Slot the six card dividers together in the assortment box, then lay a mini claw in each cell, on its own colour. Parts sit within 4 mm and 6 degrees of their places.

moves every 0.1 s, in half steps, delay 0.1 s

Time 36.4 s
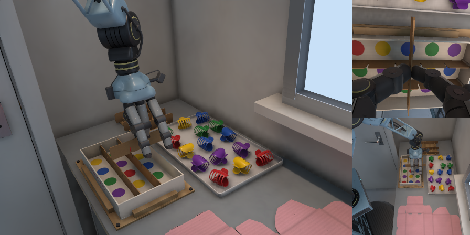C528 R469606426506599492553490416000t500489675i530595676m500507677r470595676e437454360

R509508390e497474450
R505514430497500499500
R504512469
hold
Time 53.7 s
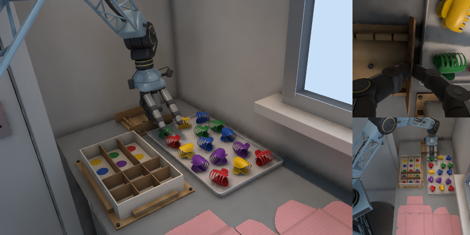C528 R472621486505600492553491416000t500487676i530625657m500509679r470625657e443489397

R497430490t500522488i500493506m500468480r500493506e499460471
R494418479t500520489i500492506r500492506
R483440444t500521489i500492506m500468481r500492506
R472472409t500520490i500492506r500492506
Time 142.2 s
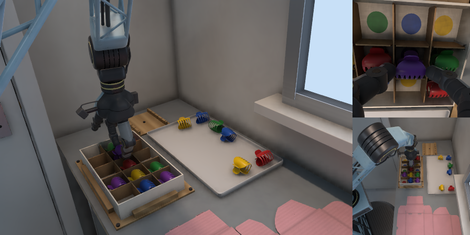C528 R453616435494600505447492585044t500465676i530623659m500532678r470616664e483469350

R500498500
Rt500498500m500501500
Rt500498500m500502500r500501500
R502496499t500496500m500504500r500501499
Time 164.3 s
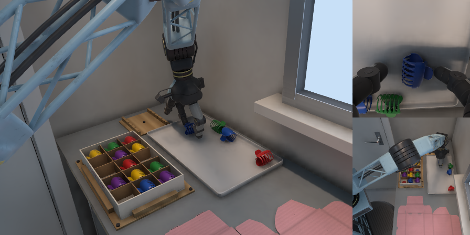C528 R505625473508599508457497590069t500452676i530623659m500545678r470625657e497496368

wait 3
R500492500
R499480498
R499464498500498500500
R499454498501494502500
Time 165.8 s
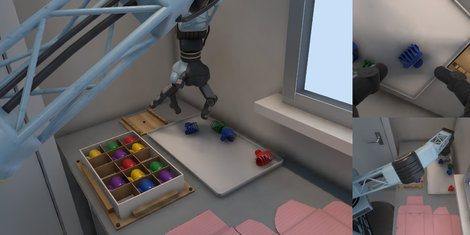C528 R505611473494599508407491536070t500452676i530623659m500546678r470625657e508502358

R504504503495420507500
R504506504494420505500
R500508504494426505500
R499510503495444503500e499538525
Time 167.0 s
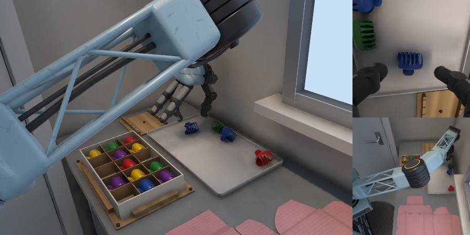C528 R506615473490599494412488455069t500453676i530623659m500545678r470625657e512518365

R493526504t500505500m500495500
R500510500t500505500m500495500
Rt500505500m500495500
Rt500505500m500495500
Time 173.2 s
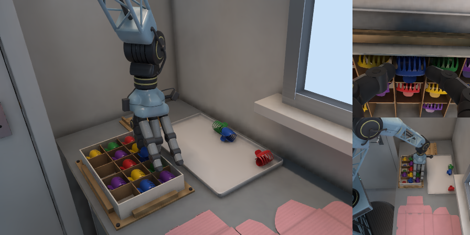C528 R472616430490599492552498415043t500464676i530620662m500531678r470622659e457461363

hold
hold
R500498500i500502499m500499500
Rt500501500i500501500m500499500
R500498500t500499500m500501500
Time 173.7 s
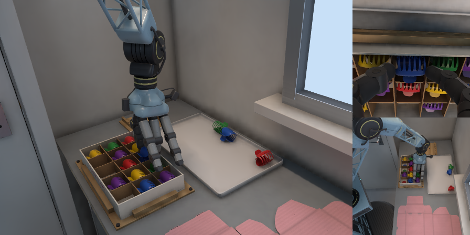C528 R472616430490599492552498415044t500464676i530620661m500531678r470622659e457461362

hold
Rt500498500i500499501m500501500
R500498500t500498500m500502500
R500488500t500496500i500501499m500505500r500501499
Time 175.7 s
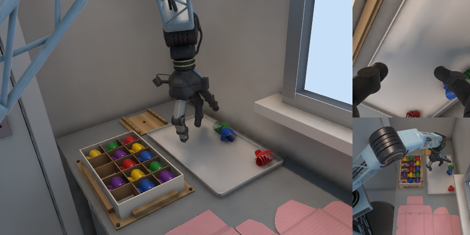C528 R505611447504600495540503592069t500453676i530625657m500545678r470625657e487476356

R545500522499414503500e550542488
R545500522499414503500
R545500522499416503500
R545500522498416501500
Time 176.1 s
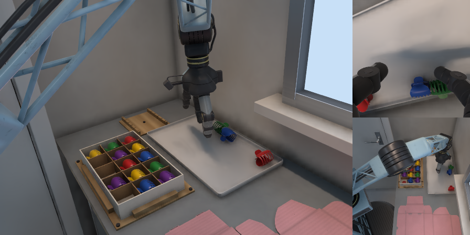C528 R515611451504600497479504598069t500453676i530625657m500545678r470625657e498485353

R543500523498416501500e539548498
R545502522496416502500e538550496
R546504519498416501500e535548498
R544506520497416499500e530546503
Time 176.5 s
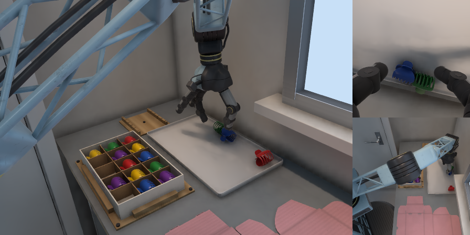C528 R524611456504600497426505568069t500453676i530625657m500545678r470625657e506494352

R539508519497426499500e526544503
R530514516499444498500
R518514509499466498500
R506508504500484500500
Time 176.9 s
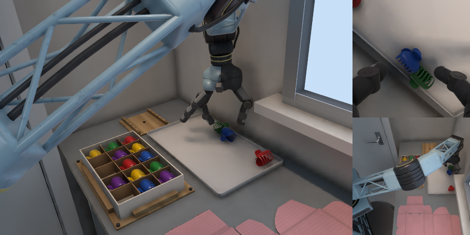C528 R532614459506600498404506526069t500453676i530625657m500545678r470625657e512504353

R501502502
hold
hold
hold
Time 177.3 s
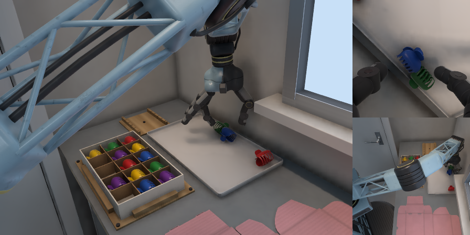C528 R532614460506600498403506522069t500453676i530625657m500545678r470625657e513505353

R504530498t500501500m500499500
R505556497t500505500m500495500
R505558497
R502534499t500505500m500495500
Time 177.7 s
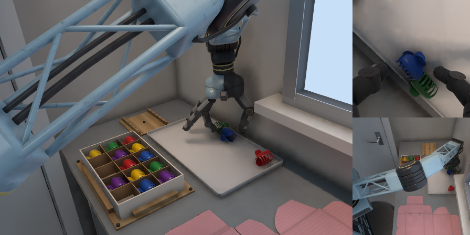C528 R533622459506600498403506522065t500455676i530625657m500543678r470625657e513508354

R500512500t500505500m500495500
R500504500t500505500m500495500
Rt500506500m500495500
Rt500506500m500495500
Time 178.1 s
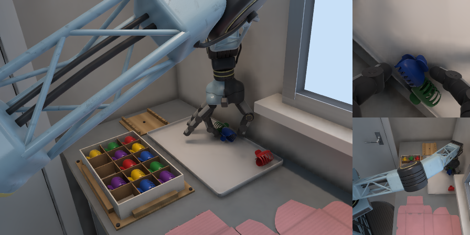C528 R533624459506600498403506522054t500460676i530625657m500537678r470625657e514510355

Rt500506500m500495500
Rt500506500m500495500
Rt500506500m500495500
Rt500506500m500495500
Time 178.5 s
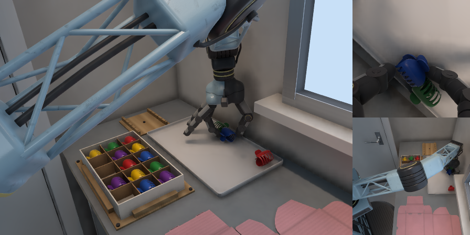C528 R533624459506600499403506522043t500465676i530625657m500532678r470625657e514510355

R500502500500500500500t500506500m500495500
Rt500506500m500495500
R500498500t500502499i500499501m500498499r500499501
R499494498t500501499i500498502r500497502
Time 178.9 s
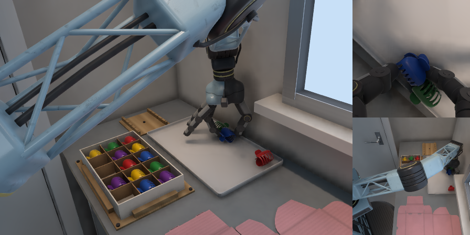C528 R533624459506600499403506522034t500470677i530625657m500528679r470625657e514510355

R496496493i500497503r500497503e504496491
R492498484t500501500i500497503m500498500r500497503e505492484
R484500468t500501500i500498501e505482475
R477498460r500499501e502472468
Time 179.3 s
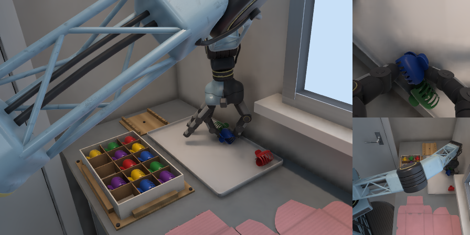C528 R532624457506600499403506522032t500471676i530622659m500527678r470622659e515509354

R479498463i500501499e502476472
R487500475t500501500r500501499
R495504489
R498506496
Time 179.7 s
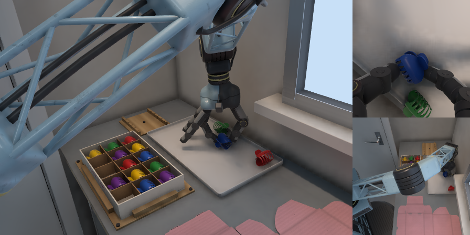C528 R528624451506600499403506522032t500471676i530619662m500526678r470621660e515504348

Rt500501500
hold
hold
Ri500501499r500501499
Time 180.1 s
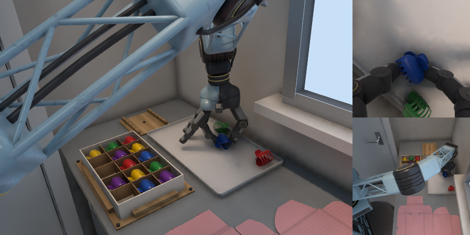C528 R528624450506600499403506522031t500471676i530620661m500526678r470620661e515504348

Rt500499500i500501500m500499500r500501500
Rm500501500
Ri500501499r500501499
Rt500498500i500501500m500502500
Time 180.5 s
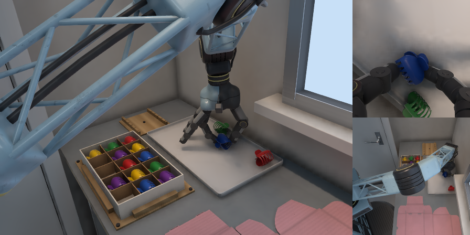C528 R528624450506600499403506522032t500471676i530619662m500527678r470620661e515504348

Rt500498500m500502500r500499501
Rt500494500m500506500r500500501
Rt500491500i500502498m500510500r500502498
Rt500489500i500504496m500511500r500503497
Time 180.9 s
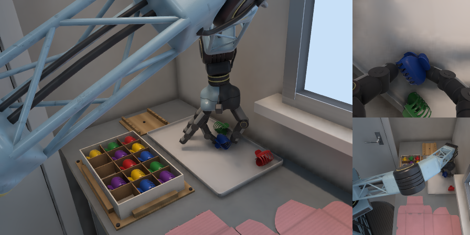C528 R528625450506600498403506522040t500467676i530619662m500531678r470620661e515504348

Rt500489500i500505496m500511500r500503497
Rt500490500m500509500r500505496
hold
Ri500504496r500505496
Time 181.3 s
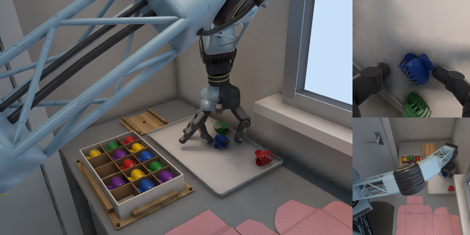C528 R528625450506600498403506522064t500455676i530621660m500543678r470621660e515504348

hold
Ri500504497
Ri500503497
Ri500503497r500502498
hold
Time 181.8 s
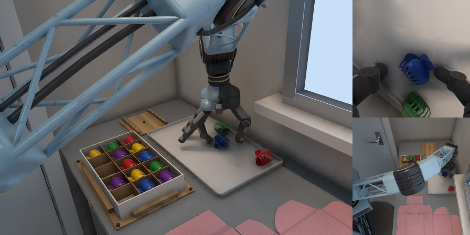C528 R528625450506600498403506522069t500453676i530623658m500545678r470623659e515504348

hold
hold
R500492500
R498480501
R498462501500504500500
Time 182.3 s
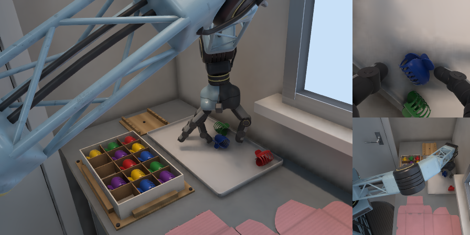C528 R528624450506600498403506522069t500453676i530624657m500545678r470623659e515504348

R500450500500508500500
R500448500499530498500
R499456498499564498500e476468505
R497472499499586498500e474472515
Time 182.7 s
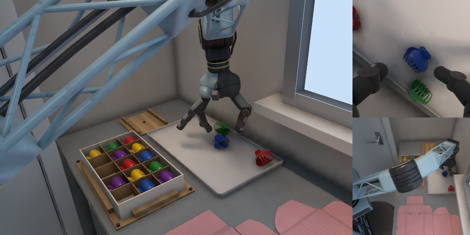C528 R528614450506600498407507537069t500453676i530624657m500545678r470623659e512498347

R496490497499594498500e475480522
R497500499497590499500
R497508499497572499500
R499512498500548500500
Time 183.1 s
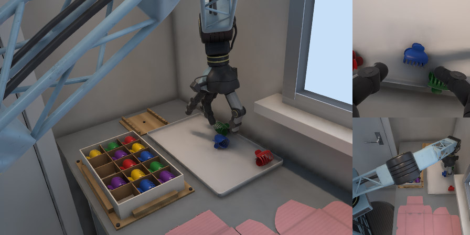C528 R528612450504600493449508585069t500453676i530624657m500545678r470623659e507494351

R501510497500524500500
hold
hold
R496498504500496500500
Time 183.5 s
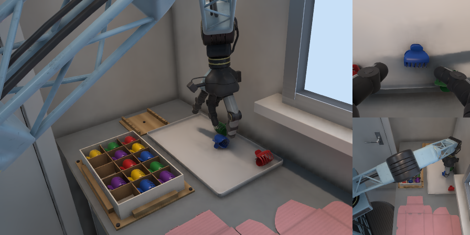C528 R528613450503600493463508593069t500453676i530624657m500545678r470623659e505493353

R492498506
R489500510500494500500
R490500507
hold
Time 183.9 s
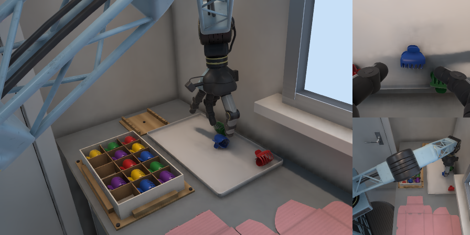C528 R526613451503600493460508591069t500453676i530624657m500545678r470623659e505493354

R498500501
hold
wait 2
R500504500500498500500t500501500m500499500r500502498
R500526500t500504500m500496500
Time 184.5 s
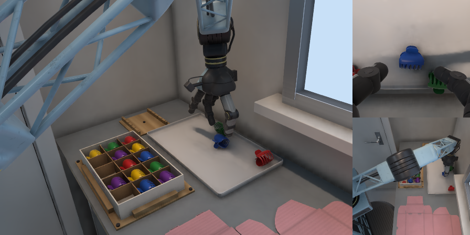C528 R525613452503600493460508591069t500453676i530624657m500545678r470623659e505493354

R499548498t500505500m500495500e513524507
R501546497t500505500m500495500e512522505
R501526497t500505500m500495500e507512501
R499508498t500505500m500495500
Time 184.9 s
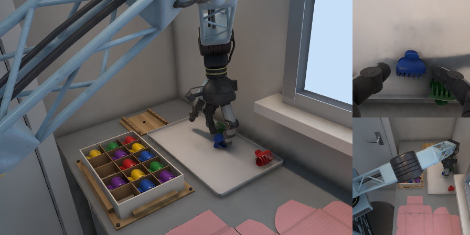C528 R526621451503600493459508591060t500457676i530624657m500540678r470622660e506497356

Rt500505500m500495500
Rt500505500m500495500
Rt500505500m500495500
Rt500506500m500495500
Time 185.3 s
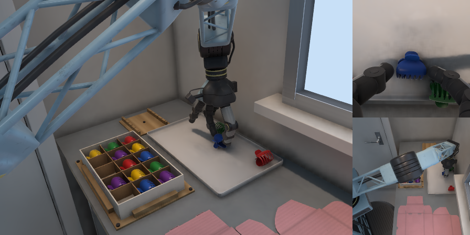C528 R526622451503600493459508591049t500462676i530624657m500535678r470622660e507498356

Rt500506500m500495500
Rt500501500m500499500
Ri500499501m500498499r500502498
Ri500497502r500501499
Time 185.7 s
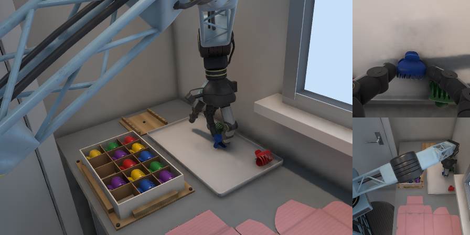C528 R526622451503600493459508591043t500466676i530624657m500532679r470622660e507498356

R500498500t500501499i500497503
R498480501i500497502
R496458502i500498502
R482436500r500502498
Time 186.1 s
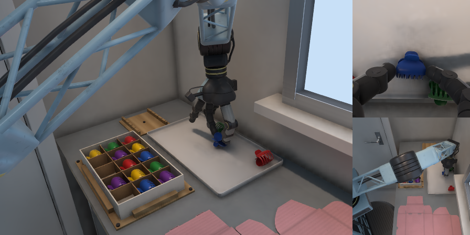C528 R525619451503600493459508591043t500465676i530621660m500532678r470620661e506497356

R463428494501498502500
R427448483502496504500r500502498e478450471
R399476473503494505500
R380496466504494507500
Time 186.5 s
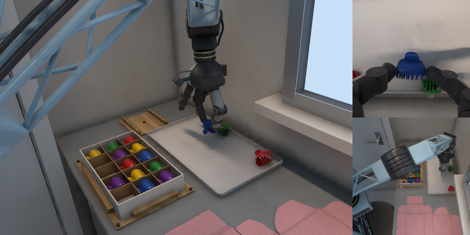C528 R515608449502600494457506590043t500465676i530620661m500532678r470619662e502488351

R374500463502494508500
R373500461503494510500e476462479
R376500462503494510500e478468480
R376500462503494510500e476468483
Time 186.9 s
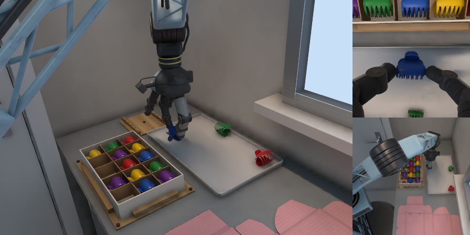C528 R489608442497600497453502588043t500465676i530620661m500532678r470618663e496478347

R374500463502494508500e473470491
R372500464502492508500
R374500463503492510500
R376502464503494510500
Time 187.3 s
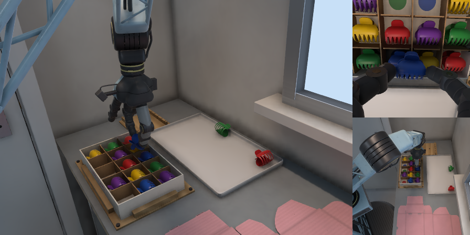C528 R463608434493600498448497586043t500465676i530620661m500532678r470618663e490471344

R386504466502496508500
R416506475501496506500
R450504485501498506500
R479504495e510508502
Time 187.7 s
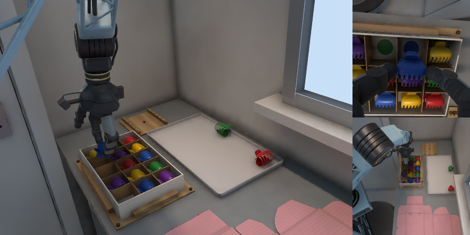C528 R442609428489599500446494584043t500465676i530620661m500532678r470618663e483466345

hold
hold
hold
R502504499498498501500
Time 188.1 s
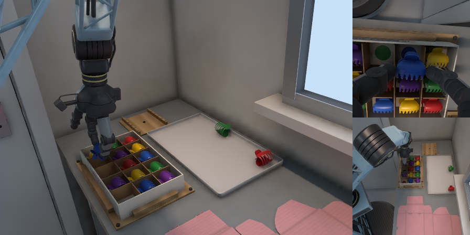C528 R440609427487599500446493584043t500465676i530620661m500532678r470618663e484467345

R503514501499496503500
R503530501
R500540500498500501500
R498530501
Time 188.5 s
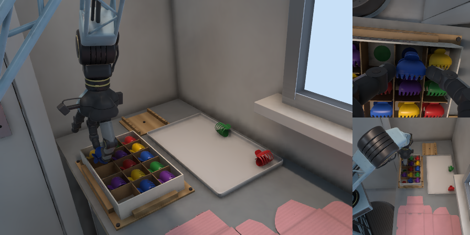C528 R441613427486599499445493583043t500465676i530620661m500532678r470618663e486469347

hold
hold
hold
R500498500t500501500m500499500r500503498
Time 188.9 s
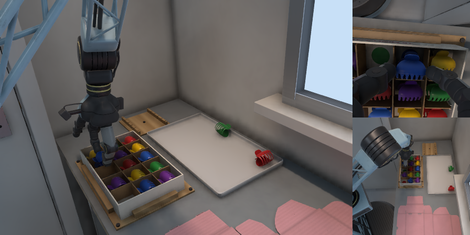C528 R441616427486599498445494583043t500465676i530620661m500532678r470618663e486471350

Rt500501500r500501499
Rt500499500m500501500r500499500
Rr500499501
Rt500498500m500501500
